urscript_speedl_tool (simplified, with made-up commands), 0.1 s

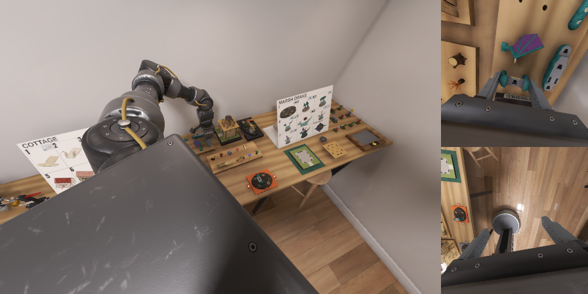R 535 311 4, 0 100 0, 64 0 -77, 110. L -79 704 590, 0 100 0, -36 0 93, 58. Base. Head 50 53. Camera 760, 0 80 61, 100 0 0

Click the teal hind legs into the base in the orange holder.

right: speedl(in_tool([0.000, 0.000, 0.000, 0.00, 0.00, 0.00]), a=5)
right: rq_move(0)
left: speedl(in_tool([-0.028, -0.041, -0.145, 0.00, 0.00, 0.35]), a=5)
left: rq_move(143)
set_base([0.000, 0.000, 0.00])
set_head([0.00, 0.00])
